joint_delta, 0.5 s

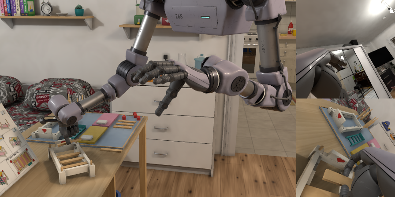R joints 11 11 58 -14 -92 114, 356 -453 85, -11 15 -98, -50 -86 -8, 7, tips 15 30 108, 22 60 109, 5 44 64, -12 42 58, -28 40 52. L joints -17 6 137 22 -26 -4, 476 232 478, 80 -27 -54, -56 -1 -83, 96, tips 15 12 123, 26 -105 124, 5 -106 125, -16 -106 122, -40 -102 103. Torso joints 659. Base. Camera 938 779 679, -62 -73 -28, -76 64 0

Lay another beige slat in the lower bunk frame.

R542485410477552504493t500503499i500495498m500500500r500500500l500500500 L500503500501500503500 B500500500
